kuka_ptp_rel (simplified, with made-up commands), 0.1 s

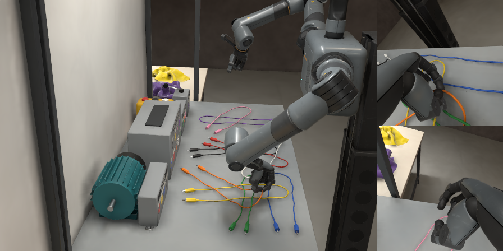R joints 44 122 -58 123 -105 73 -38, 409 -473 202, 36 5 -93, -28 -94 -16, 10, tips 17 28 108, 26 65 109, 6 44 75, -13 40 67. L joints 50 100 -91 112 -60 67 52, 280 332 51, -3 9 -100, 70 72 4, 0, tips 18 -39 106, 24 -48 108, 6 -44 65, -13 -41 58. Torso joints 729. Base. Camera 388 1640 847, 9 -91 -40, -99 -11 1

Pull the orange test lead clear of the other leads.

R: PTP_REL {A1 0.01, A2 -0.18, A3 0.06, A4 -0.09, A5 -0.05, A6 0.14, A7 0.02}
L: PTP_REL {A1 1.41, A2 5.08, A3 2.12, A4 4.25, A5 0.06, A6 0.48, A7 1.36}
L: GRIP(0.5)
L: SET_thumb({thumb_x 0.0, thumb_y 2.0, thumb_z 0.1})
L: SET_middle({middle_x 0.0, middle_y -1.0, middle_z 0.1})
